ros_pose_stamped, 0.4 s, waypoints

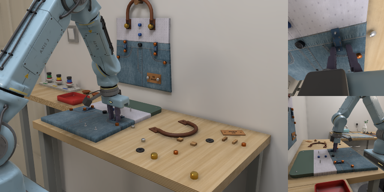R 535 78 29, 11 0 -99, -1 -100 0, 24. Camera -172 -667 393, 74 62 -27, 64 -77 -1
pose: {position: {x: 0.5352, y: 0.0780, z: 0.0293}, orientation: {x: -0.999, y: 0.005, z: -0.053, w: 0.001}}
gripper: {position: 0.0236}

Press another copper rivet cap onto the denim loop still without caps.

pose: {position: {x: 0.5339, y: 0.0684, z: 0.0529}, orientation: {x: -0.999, y: 0.005, z: -0.052, w: 0.000}}
gripper: {position: 0.0237}
